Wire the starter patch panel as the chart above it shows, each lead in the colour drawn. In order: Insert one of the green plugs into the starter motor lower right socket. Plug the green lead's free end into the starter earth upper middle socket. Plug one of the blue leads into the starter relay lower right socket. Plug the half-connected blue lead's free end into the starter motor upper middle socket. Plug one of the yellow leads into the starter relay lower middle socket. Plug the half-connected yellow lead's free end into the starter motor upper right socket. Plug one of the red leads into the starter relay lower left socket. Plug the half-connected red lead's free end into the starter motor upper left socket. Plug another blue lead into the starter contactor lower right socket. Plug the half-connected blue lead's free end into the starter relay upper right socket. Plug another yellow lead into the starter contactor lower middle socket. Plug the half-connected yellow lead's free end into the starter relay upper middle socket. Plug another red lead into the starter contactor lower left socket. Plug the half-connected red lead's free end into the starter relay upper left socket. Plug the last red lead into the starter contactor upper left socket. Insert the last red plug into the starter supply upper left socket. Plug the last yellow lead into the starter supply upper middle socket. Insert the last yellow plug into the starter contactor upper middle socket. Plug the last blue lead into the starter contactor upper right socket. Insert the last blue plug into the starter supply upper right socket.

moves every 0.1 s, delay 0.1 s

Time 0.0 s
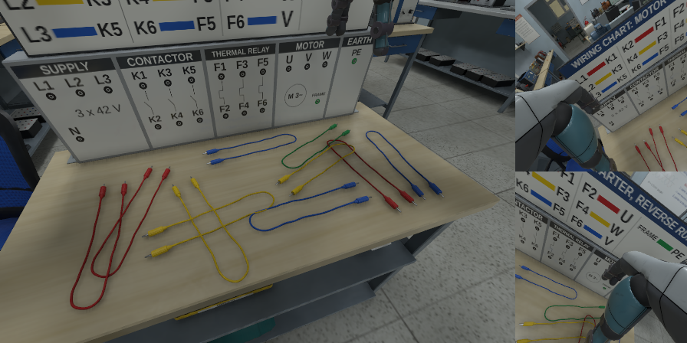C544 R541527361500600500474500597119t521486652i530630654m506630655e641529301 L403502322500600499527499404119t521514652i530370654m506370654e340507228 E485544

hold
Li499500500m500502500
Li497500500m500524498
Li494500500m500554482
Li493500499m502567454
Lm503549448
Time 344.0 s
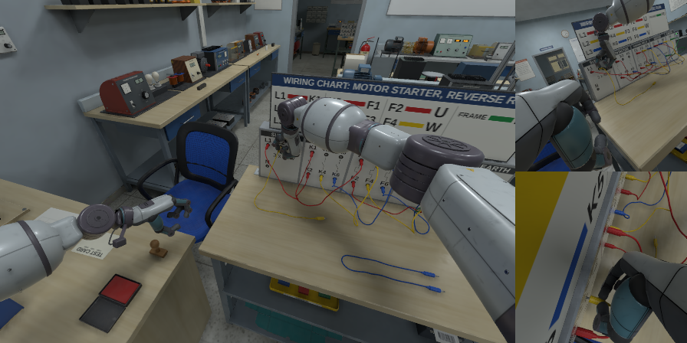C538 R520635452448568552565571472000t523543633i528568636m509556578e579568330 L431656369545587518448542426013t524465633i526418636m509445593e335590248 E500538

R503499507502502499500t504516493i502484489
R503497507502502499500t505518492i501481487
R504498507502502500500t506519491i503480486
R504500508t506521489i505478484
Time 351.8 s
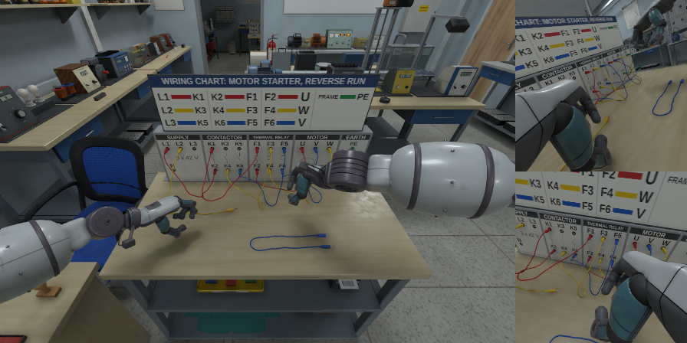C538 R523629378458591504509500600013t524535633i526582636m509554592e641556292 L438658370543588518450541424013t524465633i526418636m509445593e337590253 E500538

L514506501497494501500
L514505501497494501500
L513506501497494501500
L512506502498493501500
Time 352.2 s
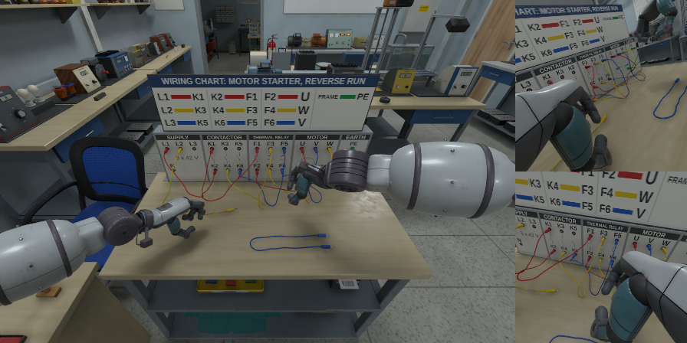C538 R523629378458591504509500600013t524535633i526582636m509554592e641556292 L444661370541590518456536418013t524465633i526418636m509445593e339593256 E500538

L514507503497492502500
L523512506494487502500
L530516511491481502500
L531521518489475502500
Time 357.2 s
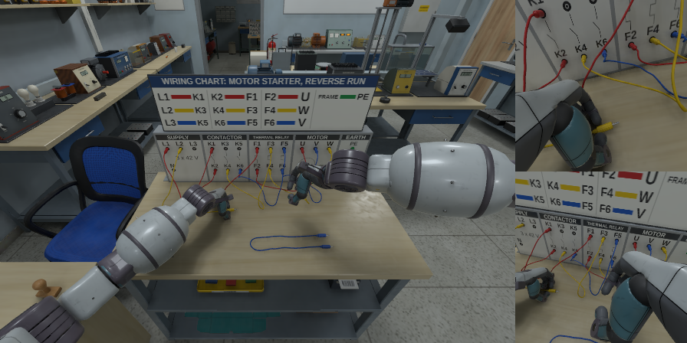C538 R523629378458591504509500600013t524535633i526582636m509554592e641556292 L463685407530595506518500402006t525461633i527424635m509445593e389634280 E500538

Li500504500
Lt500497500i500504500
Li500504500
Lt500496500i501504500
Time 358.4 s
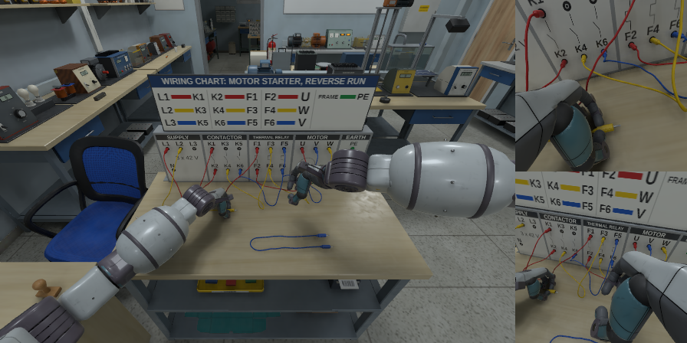C538 R523629378458591504509500600013t524535633i526582636m509554592e641556292 L464685407530595506518500402000t524457633i528431635m509446586e389634280 E500538

Lt501492497m500500496
Lt502490496i502509495m500500496
Lt502488495i501511494m500500496
Lt502487494i501512493m500499497
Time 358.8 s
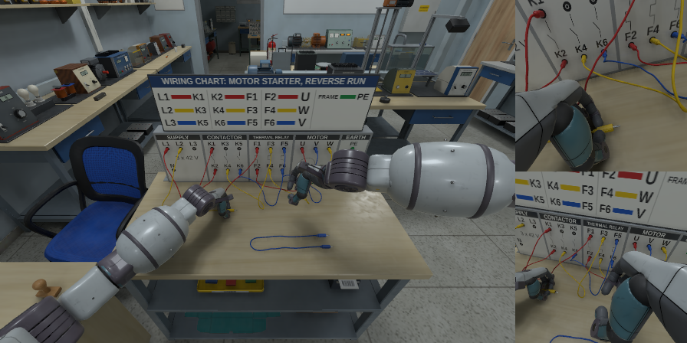C538 R523629378458591504509500600013t524535633i526582636m509554592e641556292 L463685407530595506518500402000t524457633i528431635m509446581e389634280 E500538

L500498498t502484493i502515492m500499498
L500493495t503483492i504516491m500499499
L501487487500499500500t502484493i502515492m500499499
L502486475500498500500t502488494i498511494m500499498
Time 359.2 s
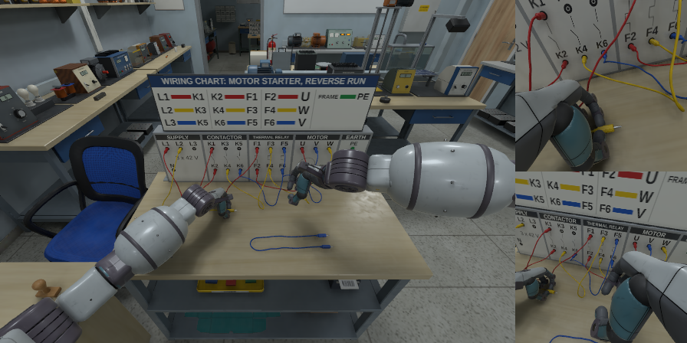C538 R523629378458591504509500600013t524535633i526582636m509554592e641555292 L464683404530595506519500402000t523456633i528431636m509444579e387634279 E500538

L502488466500496500500t502491496i502509495
L502491462500494499500t502489495i500510494
L502492461500492499500t502488494i502512493m500500501e489508475
L503492461500490500500t502486493i502514492e492509476
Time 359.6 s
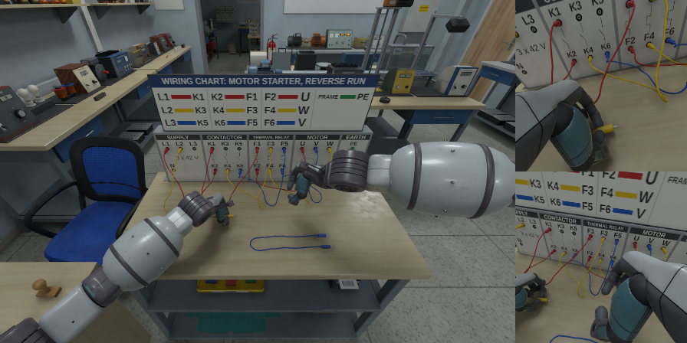C538 R523629378458591504509500600013t524535633i526582636m509554592e641556292 L464678389530595509527501404000t523456633i527431636m509444577e382637269 E500538

L502488463500488500500t503484492i503515491
L501485464500486500500t503482491i503517490
L500478469500485500500
L500471475500485500500i502517489
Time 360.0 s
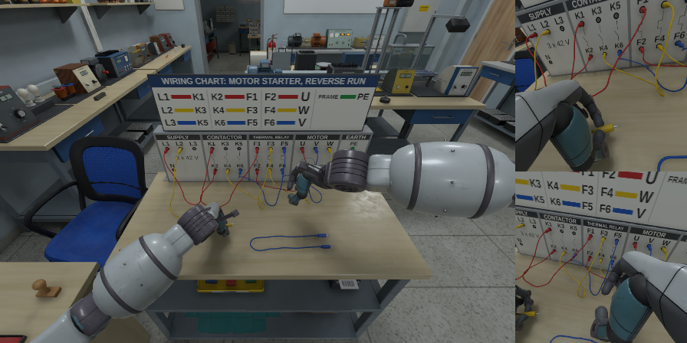C538 R523629378458591504509500600013t524535633i526582636m509554592e641556292 L465672374528595516545502411000t524456634i530431636m509444578e382642260 E500538

L499466483500485500500e510504504
L499464489499485501500e513503511
L498462494499485501500e517502517
L498462497499485500500e520502520
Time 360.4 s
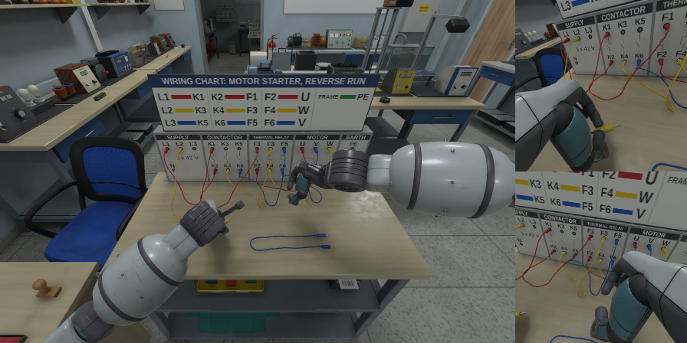C538 R523629378458591504509500600013t524535633i526582636m509554592e641556292 L464657369524595522563502422000t523456633i527431636m509444578e387644262 E500538

L498461499500485500500e522500523
L498461501500484501500e523498526
L497463508500484501500e525495531
L497467516500485501500
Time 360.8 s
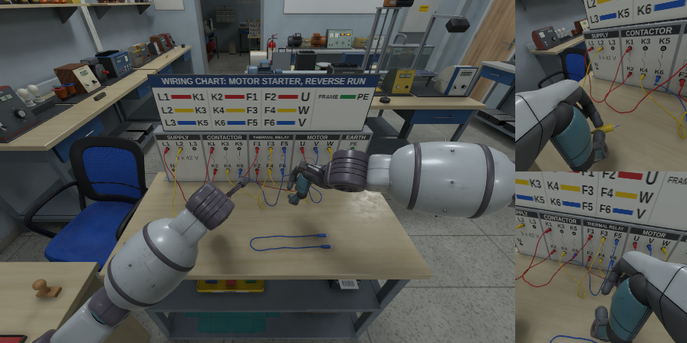C538 R523629378458591504509500600013t524535633i526582636m509554592e641556292 L462642369520594527577502436000t523456633i527431636m509444578e393644269 E500538

L497476523500486501500
L498484527500487501500e541504519
L498493527500489501500t503484492i503516491e555515507
L498500527500488501500t504483491i504517490e552512507
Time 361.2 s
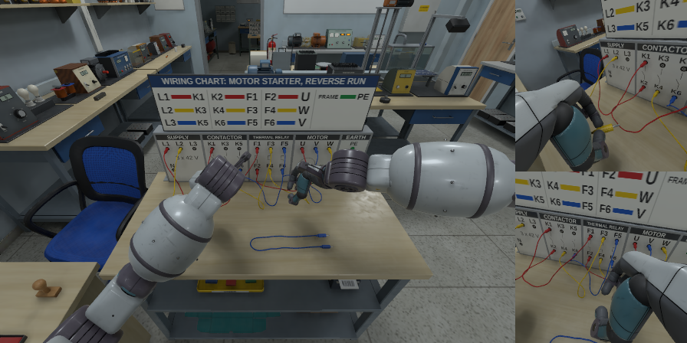C538 R523629378458591504509500600013t524535633i526582636m509554592e641556292 L461634379514594530588502452000t523456633i527431636m509444578e406643280 E500538

L498504532501486501500t503482491i503517489e539501515
L498505537501485501500e532492521
L498506539501485501500e529488524
L499505539501485501500e527485526
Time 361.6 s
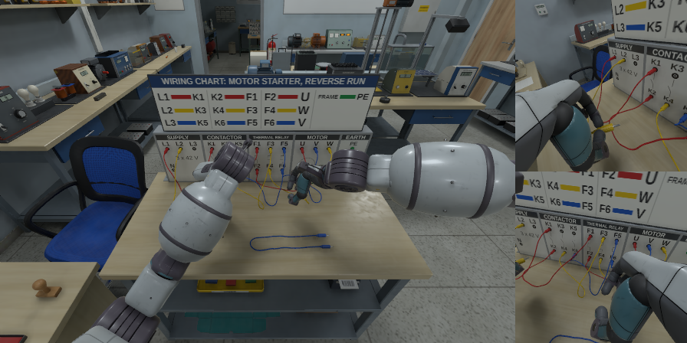C538 R523629378458591504509500600013t524535633i526582636m509554592e641556292 L459635393507594532595503470000t524456633i528431636m509444578e424644285 E500538

L500505539501485501500e527482527
L501503539502485501500e527479527
L501502539502485501500e527476527
L500502539501487501500e526474528
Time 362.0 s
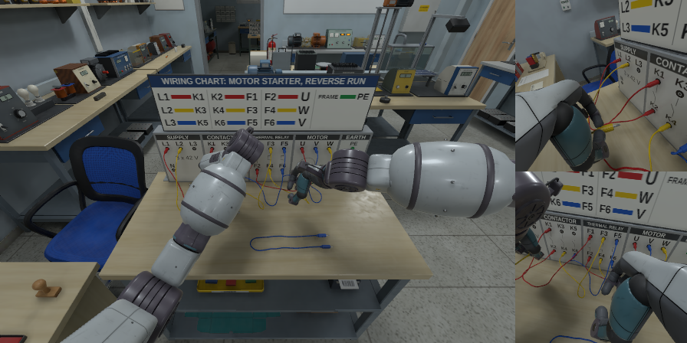C538 R523629378458591504509500600013t524535633i526582636m509554592e641556292 L459637411498594534600504495000t524456634i528431636m509444578e438634299 E500538

L500501540501489501500e524471528
L501501541501492500500
L502500541501494500500
L501500538501496500500
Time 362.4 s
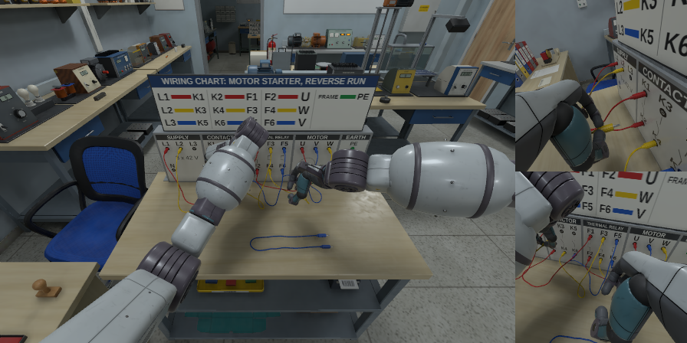C538 R523629378458591504509500600013t524535633i526582636m509554592e641556292 L459638427493594533600505508000t524456634i528431636m509444578e448621311 E500538

L501500535e506466524
L501500529e498469521
L499499521501500500500e498476515
L500500512e499487508
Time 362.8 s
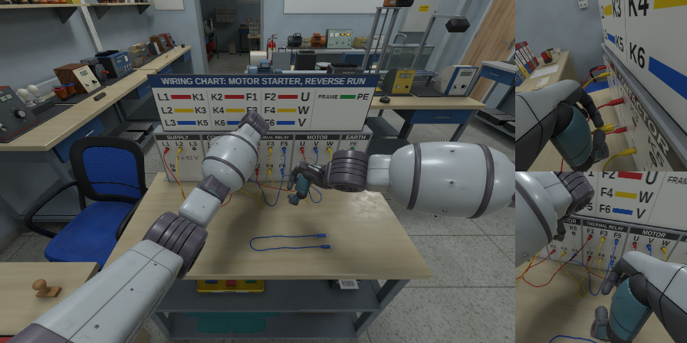C538 R523629378458591504509500600013t524535633i526582636m509554592e641556292 L459638439492594533599505510000t524456634i528431636m509444578e450608319 E500538

hold
L500499501t503484492i502516490
Lt503488494i502512493m500500499
Lt502492496i500509495
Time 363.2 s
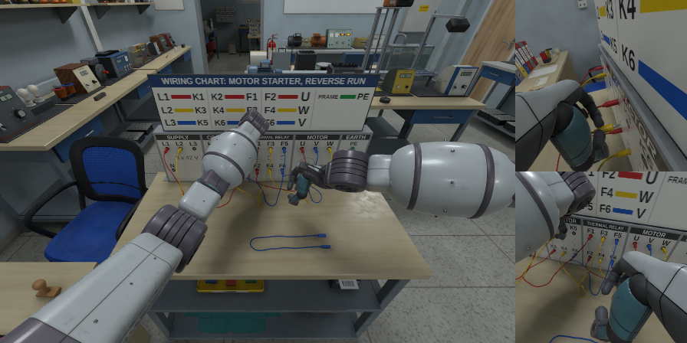C538 R523629378458591504509500600013t524535633i526582636m509554592e641556292 L459637441492594533599505510000t524456634i530431636m509444578e450607320 E500538

hold
Lt502491496
Lm500500501
hold
